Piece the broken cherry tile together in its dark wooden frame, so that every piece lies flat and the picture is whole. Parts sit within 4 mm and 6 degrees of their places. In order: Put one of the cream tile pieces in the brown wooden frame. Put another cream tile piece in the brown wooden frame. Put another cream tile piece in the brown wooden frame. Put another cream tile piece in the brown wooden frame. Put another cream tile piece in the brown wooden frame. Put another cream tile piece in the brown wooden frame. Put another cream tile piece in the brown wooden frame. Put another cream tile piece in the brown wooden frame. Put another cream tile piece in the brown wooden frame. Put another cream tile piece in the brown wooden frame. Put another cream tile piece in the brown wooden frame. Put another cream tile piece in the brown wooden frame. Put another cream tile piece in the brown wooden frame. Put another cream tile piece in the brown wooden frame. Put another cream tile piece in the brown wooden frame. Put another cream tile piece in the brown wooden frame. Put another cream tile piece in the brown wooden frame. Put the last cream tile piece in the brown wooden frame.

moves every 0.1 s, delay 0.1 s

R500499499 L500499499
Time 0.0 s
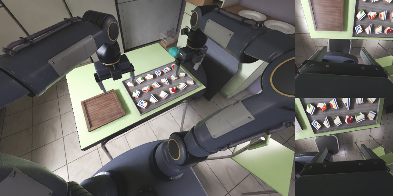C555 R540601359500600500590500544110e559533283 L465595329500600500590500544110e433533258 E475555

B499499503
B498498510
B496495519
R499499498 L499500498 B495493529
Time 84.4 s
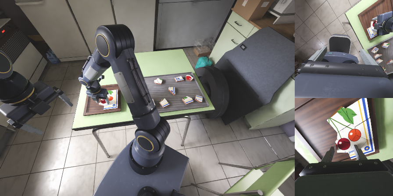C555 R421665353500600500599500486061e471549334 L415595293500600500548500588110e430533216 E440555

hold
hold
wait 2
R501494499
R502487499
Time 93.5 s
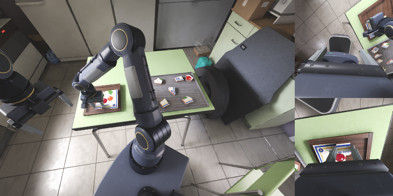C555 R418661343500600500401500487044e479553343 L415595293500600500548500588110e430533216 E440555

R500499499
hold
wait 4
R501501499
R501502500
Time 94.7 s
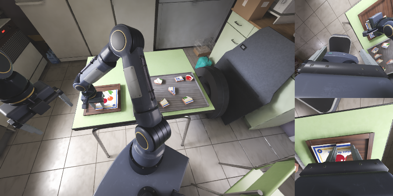C555 R418664343500600500401500487044e477554344 L415595293500600500548500588110e430533216 E440555

R502503500
R502503499
hold
R501500499
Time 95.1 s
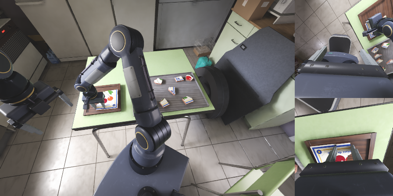C555 R418665344500600500401500487044e477555344 L415595293500600500548500588110e430533216 E440555

hold
hold
R500499499500500500514
R500499499500500500505
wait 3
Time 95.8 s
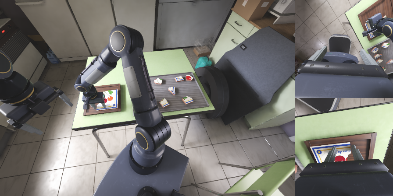C555 R418665344500600500401500487058e477555344 L415595293500600500548500588110e430533216 E440555

hold
hold
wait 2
R501493499
R502487499501501500508
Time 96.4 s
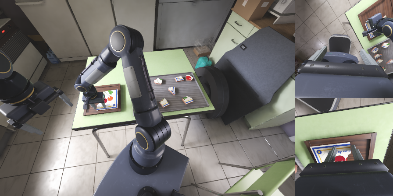C555 R418665344500600500401500487049e478555344 L415595293500600500548500588110e430533216 E440555

R507483501501505500500
R515483503500511500500
R526488507500520500500
R535494511500528500500
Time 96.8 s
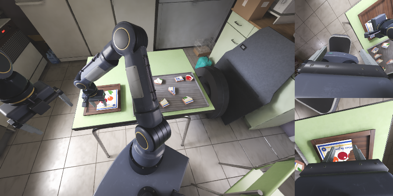C555 R423658345500600500400500499057e484549340 L415595293500600500548500588110e430533216 E440555

R545498514500535500500
R552499516500541500500
R554499516500543500500
R553499516500542500500
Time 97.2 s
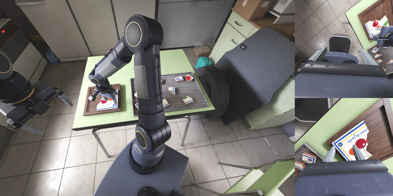C555 R442658352500600500414500551057e496543334 L415595293500600500548500588110e430533216 E440555

R555499517500543500500
R554499516500542500500
R554499517500543500500
R555499517500544499500
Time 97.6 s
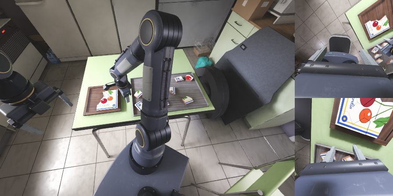C555 R465658360500600500462500592057e506539328 L415595293500600500548500588110e430533216 E440555

R554499516500542499500
R554499516500542500500
R555499517500543500500
R555499517500543500500
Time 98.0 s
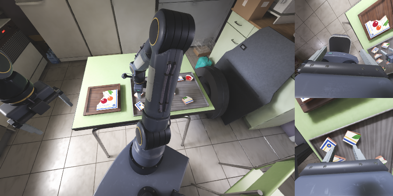C555 R488658368499600500525500597057e510538324 L415595293500600500548500588110e430533216 E440555

R553499516500542499500
R555499517500543499500
R553500516500542500500
R553500516500542500500
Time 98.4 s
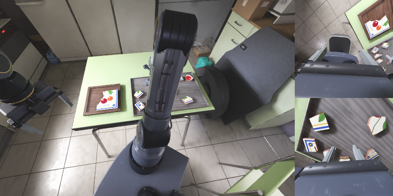C555 R514658377499600500583501556057e512539327 L415595293500600500548500588110e430533216 E440555

R549502515501538499500
R541504512501532499500
R533506509500526500500
R525508507500519500500
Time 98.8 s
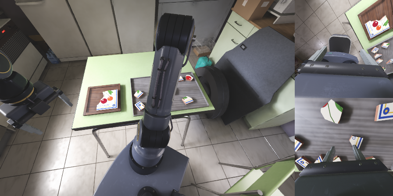C555 R530659382500600500599500514057e513543333 L415595293500600500548500588110e430533216 E440555

R518508505500513500500
R511505502500508500500
R506503500500505499500
R502501500
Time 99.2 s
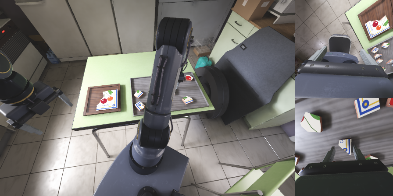C555 R537663385500600499600500495057e514546337 L415595293500600500548500588110e430533216 E440555

R500500500501500500500
hold
hold
hold
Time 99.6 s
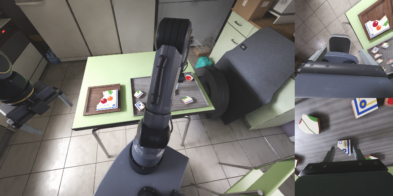C555 R537663385500600500600500495057e514546337 L415595293500600500548500588110e430533216 E440555

R500504499
R500509500
R500511499
R500509499
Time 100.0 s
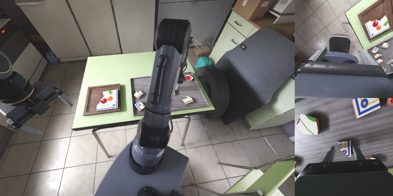C555 R537666385500600500600500495057e514548339 L415595293500600500548500588110e430533216 E440555

hold
R501501499
hold
R500499499500500500478
R500499499
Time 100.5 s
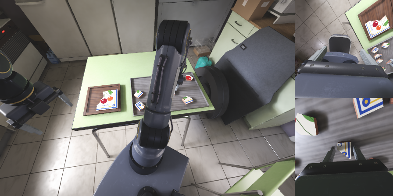C555 R537668385500600500600500495057e514549340 L415595293500600500548500588110e430533216 E440555

hold
hold
hold
hold
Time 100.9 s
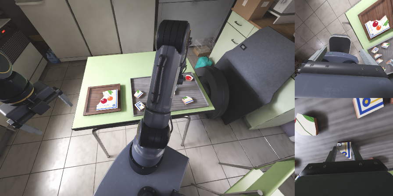C555 R537668385500600500600500495046e514549340 L415595293500600500548500588110e430533216 E440555

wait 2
R500491499
R499483499500501500500
R493479497500503500500
R485480494500505500500
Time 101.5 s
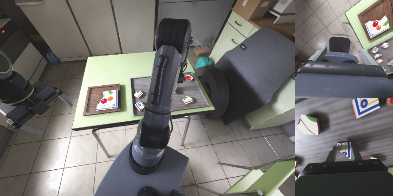C555 R536662385500600500600500493046e513546337 L415595293500600500548500588110e430533216 E440555

R473483490500508500500
R462486487500511500500
R452492485500513500500
R444496482500516500500
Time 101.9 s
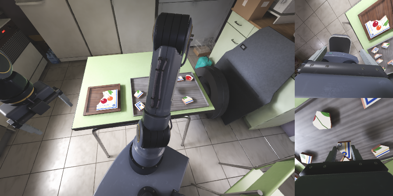C555 R520657380500600500598500478046e510540328 L415595293500600500548500588110e430533216 E440555

R442499481500518501500
R441499481500518501500
R441499481500518501500
R441499481500518500500
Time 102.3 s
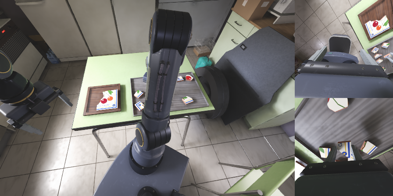C555 R492657371500600500587500451046e507537324 L415595293500600500548500588110e430533216 E440555

R440499481500518500500e491500502
R441499481500518501500e487502505
R440499481500518501500
R441499481500518501500
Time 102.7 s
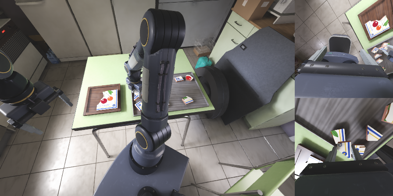C555 R470657364500600500574500433046e501537325 L415595293500600500548500588110e430533216 E440555

R441499481500518501500
R443498482500518501500
R442499481500518500500
R440499481500518500500
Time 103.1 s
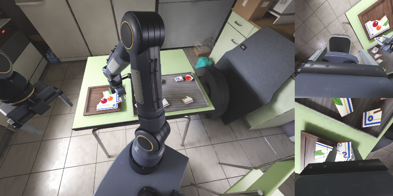C555 R445657356500600500553500415046e487539326 L415595293500600500548500588110e430533216 E440555

R441499481500517501500
R442499481500518501500
R449500483500516500500
R456502486500513501500
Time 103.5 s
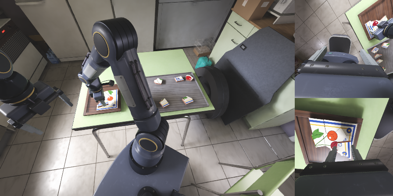C555 R421657348501600500530500405046e470543323 L415595293500600500548500588110e430533216 E440555

R466505489500510501500
R473508491500508501500
R481508494500506500500
R489506496500504500500
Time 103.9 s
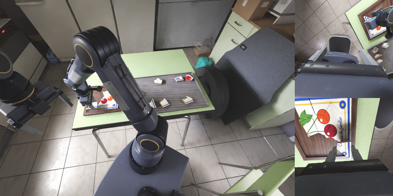C555 R408660344500600500518500402046e460547321 L415595293500600500548500588110e430533216 E440555

R495503498
R498500498
R499499499
R500499499
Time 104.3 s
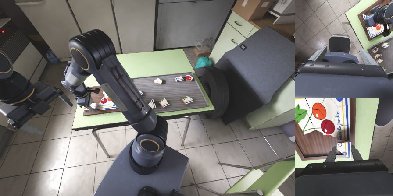C555 R406661343500600500517500401046e458548321 L415595293500600500548500588110e430533216 E440555

hold
hold
hold
hold
R501499500
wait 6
R501501499
R501503498
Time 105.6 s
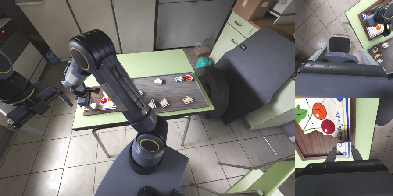C555 R407662343500600500517500401046e458548321 L415595293500600500548500588110e430533216 E440555

R500504498
R500505499
R501504500
R502504499
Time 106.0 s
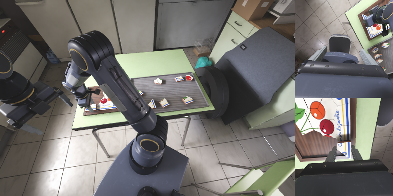C555 R407664343500600500517500401046e457549321 L415595293500600500548500588110e430533216 E440555

R502505498
R501506498e498504504
R500504498
hold
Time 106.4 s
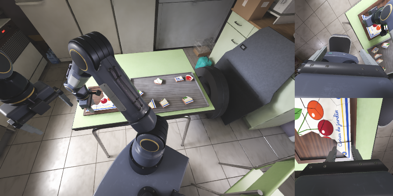C555 R407666343500600500516500401046e456550322 L415595293500600500548500588110e430533216 E440555

hold
R501499499
hold
R501499499500500500514
R500499499500500500506
hold
hold
R501499499
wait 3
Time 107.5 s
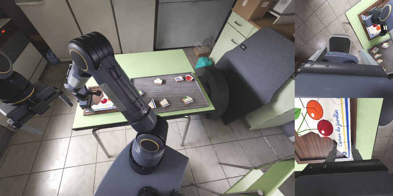C555 R407666343500600500516500401050e456550322 L415595293500600500548500588110e430533216 E440555

hold
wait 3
R500494499
R502487499500500500511
R508483502
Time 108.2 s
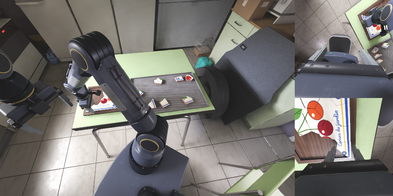C555 R407664343500600500517500401052e458549322 L415595293500600500548500588110e430533216 E440555

R516482506501501500500
R528486511501502500500
R538491515500503500500
R549495520500504500500
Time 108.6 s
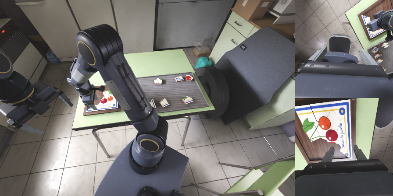C555 R418658348500600500514500401063e467544322 L415595293500600500548500588110e430533216 E440555

R557498522500504500500
R560499523500504500500
R560499523500504500500
R558499523500504500500
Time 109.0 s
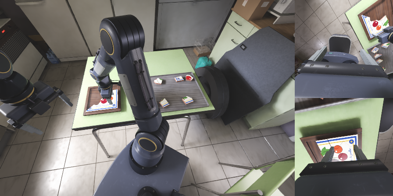C555 R442658358499600500508500400063e482540325 L415595293500600500548500588110e430533216 E440555

R561500524500504499500
R559500523500504499500
R559499523500505500500
R559499523500505500500
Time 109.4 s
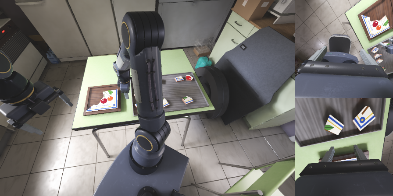C555 R467658369499600500502500400063e494539327 L415595293500600500548500588110e430533216 E440555

R561499524500504499500
R560499524500504499500
R559499523501504500500
R558499523501504500500
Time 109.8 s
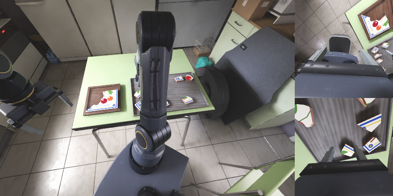C555 R496658381499600500495500400063e501540329 L415595293500600500548500588110e430533216 E440555

R559499523500504500500
R558499523500504499500
R559499523501504499500e513513518
R559499523501504500500
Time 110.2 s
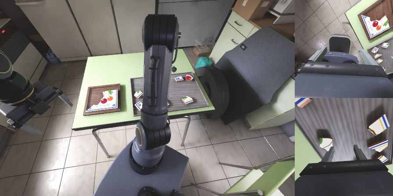C555 R518658391500600500489500401063e505544336 L415595293500600500548500588110e430533216 E440555

R560499523500504500500
R560499524500504500500
R559499524501504500500
R558499523501504499500
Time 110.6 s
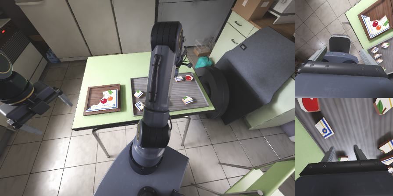C555 R543658402499600500483500401063e512554346 L415595293500600500548500588110e430533216 E440555

R559500522500505499500
R552502519500504500500
R546504517501503500500
R536506514501502500500
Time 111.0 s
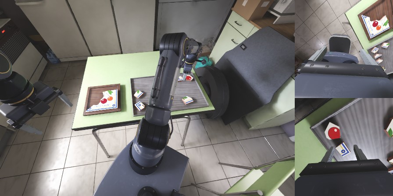C555 R565659411500600500478499403063e521567355 L415595293500600500548500588110e430533216 E440555

R528508510501502500500
R518508507
R512506504501501499500
R506503502
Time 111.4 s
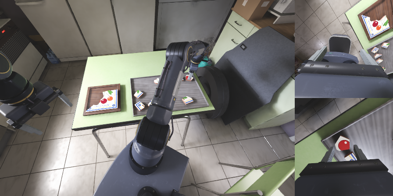C555 R575663415500600500475500403063e527576358 L415595293500600500548500588110e430533216 E440555

R503501500
hold
R501499499
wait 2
R500504500
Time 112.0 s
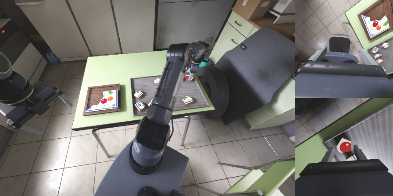C555 R575663415500600500475500403063e528577358 L415595293500600500548500588110e430533216 E440555

R500509500
R500511500
R500509499
hold
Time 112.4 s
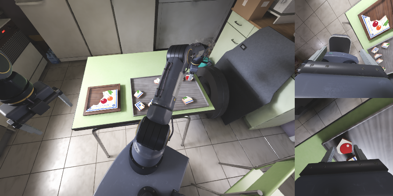C555 R575667416500600500475500403063e528579359 L415595293500600500548500588110e430533216 E440555

hold
R500499499
R500499499500501500478
hold
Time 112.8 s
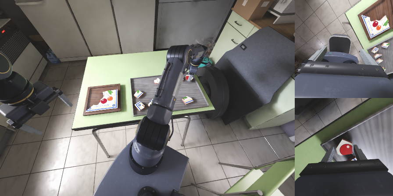C555 R575668416500600500475500403063e528580359 L415595293500600500548500588110e430533216 E440555

R500499499500500500500
hold
hold
hold
hold
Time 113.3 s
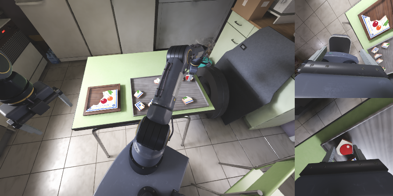C555 R575668416500600500475500403052e528580360 L415595293500600500548500588110e430533216 E440555

hold
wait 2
R500491499
R499483498500499500500
R492478496500496500500
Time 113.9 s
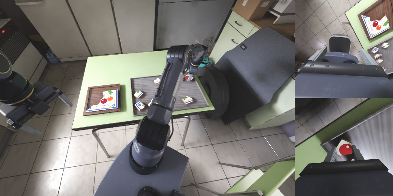C555 R575666416500600500475500403051e528578359 L415595293500600500548500588110e430533216 E440555

R483480493500491500500
R471482489500484500500
R460486485500478500500
R448491482500472500500
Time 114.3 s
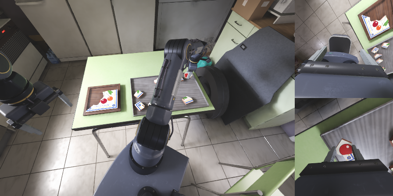C555 R566658412500600501492501400051e521565354 L415595293500600500548500588110e430533216 E440555

R440496479499468500500
R438498478499467500500
R437499477500466500500
R436499477500465500500
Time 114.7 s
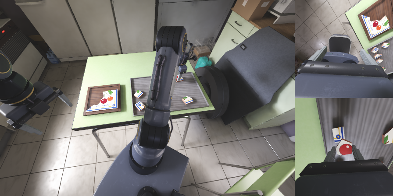C555 R537657402501600501545500411051e512551344 L415595293500600500548500588110e430533216 E440555

R436499477499466501500
R436499477499465501500
R439499478500466500500
R436498478500466500500
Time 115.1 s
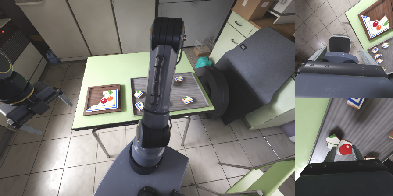C555 R513657393500600500580500440051e507544335 L415595293500600500548500588110e430533216 E440555

R437498478500467500500
R438499477500467500500
R436499477500466501500
R436499477500465501500
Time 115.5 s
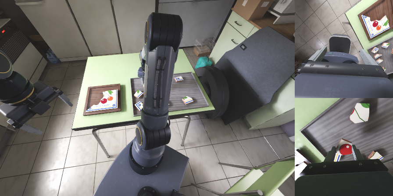C555 R486657384501600500599500485051e503541332 L415595293500600500548500588110e430533216 E440555

R436499477500465500500e488503505
R437499477500466500500
R437499478500466500500
R437499478500466500500
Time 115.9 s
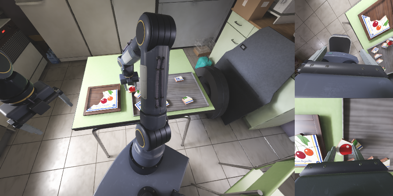C555 R456657373500600501591499542051e496543335 L415595293500600500548500588110e430533216 E440555

R437499477499466500500
R437498477500466501500
R439499478500467501500
R445500480500471500500
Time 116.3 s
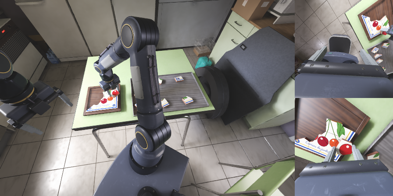C555 R432657364500600500563500578051e484548338 L415595293500600500548500588110e430533216 E440555

R453502483500475500500
R463505486500480501500
R472508489500485501500
R480508492500489500500
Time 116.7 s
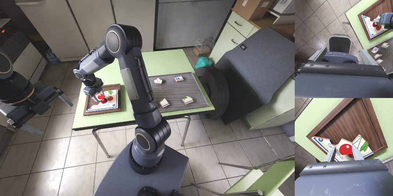C555 R413659357500600500533500595051e473554341 L415595293500600500548500588110e430533216 E440555

R488505495500493500500
R494503497
R497501498501499501500
hold
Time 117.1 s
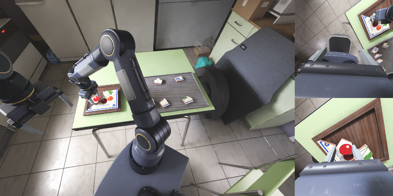C555 R408661356500600500524500597051e470556341 L415595293500600500548500588110e430533216 E440555

R500499499500499500500
hold
hold
hold
